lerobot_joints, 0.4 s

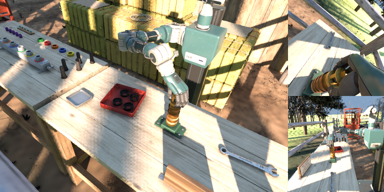R joints 93 24 -78 90 104 -68 -19, 519 96 183, 0 0 -100, 9 100 0, 41, tips 14 19 124, 21 75 125, 4 75 125, -12 69 122, -28 71 109. Torso joints 584. Base. Camera 1125 300 731, -65 -40 -65, -56 83 5
{"j1.pos": 92.9, "j2.pos": 23.8, "j3.pos": -77.7, "j4.pos": 89.9, "j5.pos": 103.9, "j6.pos": -68.5, "j7.pos": -19.3, "grip.pos": 42, "thumb_x.pos": 14.1, "thumb_y.pos": 19.5, "thumb_z.pos": 124.3, "index_x.pos": 21.2, "index_y.pos": 75.3, "index_z.pos": 125.5, "middle_x.pos": 3.6, "middle_y.pos": 74.9, "middle_z.pos": 125.3, "ring_x.pos": -12.1, "ring_y.pos": 68.5, "ring_z.pos": 121.7, "little_x.pos": -27.8, "little_y.pos": 71.4, "little_z.pos": 109.3, "t1.pos": 584.3, "forward.pos": 0.0, "left.pos": 0.0, "turn_left.pos": 0.0}

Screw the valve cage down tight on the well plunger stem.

{"j1.pos": 101.4, "j2.pos": 24.5, "j3.pos": -87.2, "j4.pos": 103.9, "j5.pos": 76.3, "j6.pos": -67.5, "j7.pos": 45.0, "grip.pos": 27, "thumb_x.pos": 16.9, "thumb_y.pos": 36.6, "thumb_z.pos": 121.2, "index_x.pos": 20.4, "index_y.pos": 65.6, "index_z.pos": 124.1, "middle_x.pos": 4.1, "middle_y.pos": 69.5, "middle_z.pos": 124.0, "ring_x.pos": -12.1, "ring_y.pos": 68.4, "ring_z.pos": 121.7, "little_x.pos": -27.6, "little_y.pos": 71.9, "little_z.pos": 109.3, "t1.pos": 584.3, "forward.pos": 0.0, "left.pos": 0.1, "turn_left.pos": 0.0}
